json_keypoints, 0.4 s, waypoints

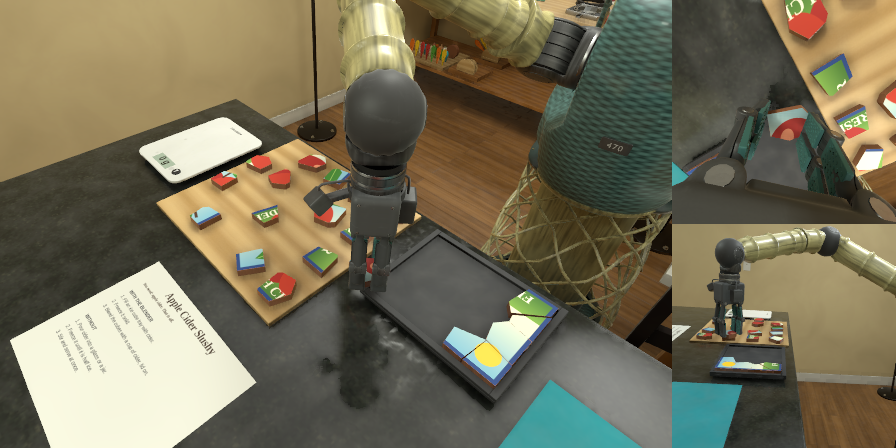R 849 -199 70, 1 0 -100, -84 -55 -1, 47. Camera 1183 5 505, -58 -46 -68, -62 78 0
{"arm": {"points": [847.9, -199.0, 189.8, 877.2, -181.1, 70.1, 821.3, -217.5, 69.5]}}

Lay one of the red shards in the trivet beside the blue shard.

{"arm": {"points": [817.2, -86.0, 188.0, 832.7, -57.6, 68.2, 804.1, -113.8, 67.8]}}
